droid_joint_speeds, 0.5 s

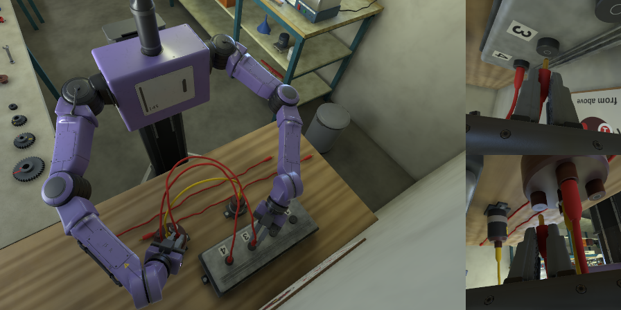R joints 75 33 108 56 66 136 22, 544 -186 165, -49 51 -71, -72 -69 0, 14. L joints 74 28 101 69 85 57 129, 667 30 140, 29 -64 -71, 91 41 0, 14. Torso joints 757. Base. Camera 775 -194 988, -42 33 -85, 53 85 7

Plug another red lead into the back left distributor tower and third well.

[-0.05, -0.01, 0.00, -0.03, 0.01, -0.06, -0.01, 1.00, -0.05, -0.02, 0.00, -0.05, 0.02, -0.04, -0.04, 1.00, 0.000, 0.000, 0.000, 0.000]
